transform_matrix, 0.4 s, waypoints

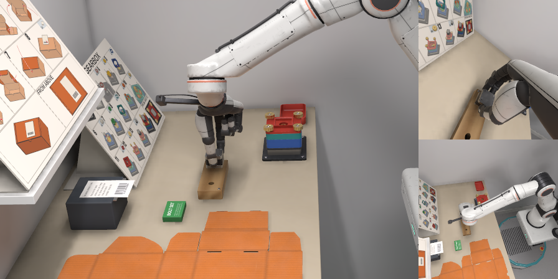R 648 -119 860, 0 0 -100, -1 -100 0, 36, tips 22 38 176, 33 96 178, 9 96 178, -15 61 80, -31 59 72. Base. Camera 423 1433 1677, 13 -89 -44, -99 -11 -9
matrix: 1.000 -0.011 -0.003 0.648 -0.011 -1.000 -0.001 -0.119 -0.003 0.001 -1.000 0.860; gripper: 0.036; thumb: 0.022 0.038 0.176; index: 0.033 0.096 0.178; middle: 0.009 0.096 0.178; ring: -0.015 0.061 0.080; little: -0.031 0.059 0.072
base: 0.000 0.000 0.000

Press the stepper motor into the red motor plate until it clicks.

matrix: 1.000 -0.010 -0.002 0.585 -0.010 -1.000 -0.002 -0.163 -0.002 0.002 -1.000 0.951; gripper: 0.021; thumb: 0.024 0.065 0.168; index: 0.032 0.081 0.174; middle: 0.008 0.082 0.173; ring: -0.015 0.062 0.079
